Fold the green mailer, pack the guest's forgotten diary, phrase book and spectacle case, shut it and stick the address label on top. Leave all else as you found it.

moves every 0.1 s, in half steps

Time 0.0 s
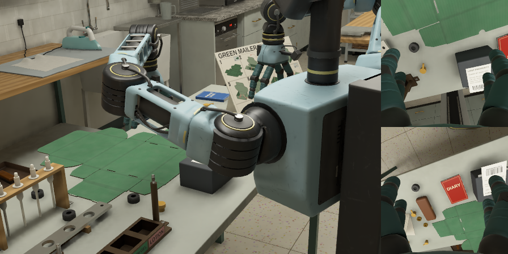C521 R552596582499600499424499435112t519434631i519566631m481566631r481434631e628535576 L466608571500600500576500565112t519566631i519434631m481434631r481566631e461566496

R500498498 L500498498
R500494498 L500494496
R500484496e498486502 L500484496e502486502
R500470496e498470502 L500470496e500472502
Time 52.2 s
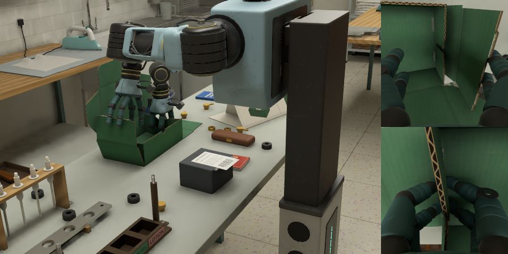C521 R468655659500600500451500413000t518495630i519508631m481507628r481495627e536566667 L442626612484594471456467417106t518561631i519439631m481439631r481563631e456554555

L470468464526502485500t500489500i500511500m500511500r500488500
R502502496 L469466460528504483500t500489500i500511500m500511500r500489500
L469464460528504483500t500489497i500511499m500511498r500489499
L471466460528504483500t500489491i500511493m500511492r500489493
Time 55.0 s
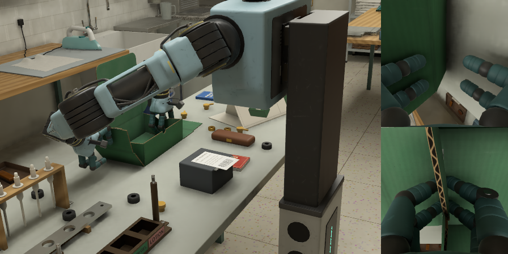C521 R468655659500600500451500413000t519495630i519508631m481507628r481495627e536565667 L428642593539563567468578446041t519528613i519471613m481472613r481529613e441577494

L540486567504500499500
L540482565
L540484565498500502500m500499500
L540490563489500505500
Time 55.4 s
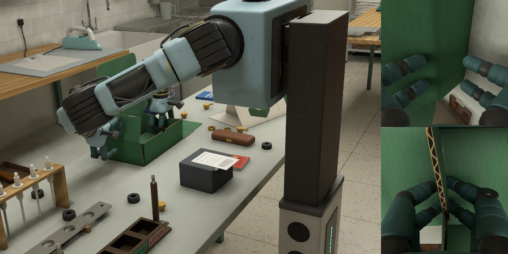C521 R468655659500600500451500413000t519495630i519508631m481507628r481495627e536565667 L435640605539563567468578446041t519528613i519471613m481472613r481529613e441577501

L537498559480500512500e486464567
L530504550474500517500e488458567
L520506531478500513500e491466553
Lm500497502
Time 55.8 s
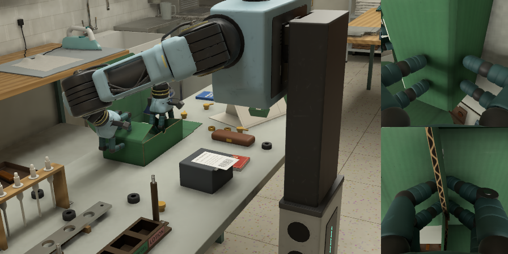C521 R468655659500600500451500413000t519495630i519508631m481507628r481495627e536565667 L439640612534573559463568437040t519528613i519472612m481472612r481529613e439572511

hold
L502502500498500502500
hold
hold
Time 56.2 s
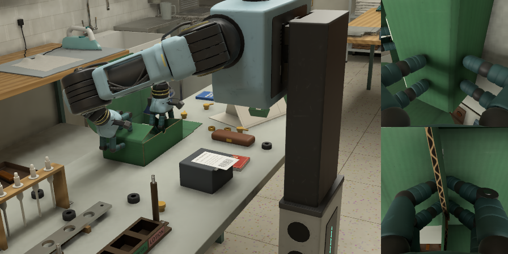C521 R468655659500600500451500413000t519495630i519508631m481507628r481495627e536565667 L439641613534574558463567436041t519528613i519472613m481472613r481529613e438571512

L504510497485498508500t500497497i500503497m500502498r500497497
L507520493472498515500
L509526491463498522500m500503497
L507528491461498521500t500496499i500503498m500501500r500497498
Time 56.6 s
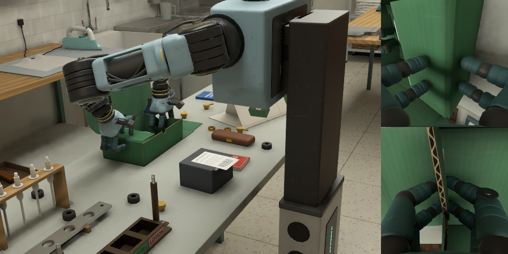C521 R468655659500600500451500413000t519495630i519508631m481507628r481495627e536565667 L440644612526585546458553426035t519525610i519474610m481473611r481526610e438566516

L505526493461498521500t500496499i500501500m500499500r500497498
L503524494461500521500t500496499i500500501m500499501r500496499
L503522494463500522500t500495500i500499501r500496500
L501522494465500520500t500495500r500495500
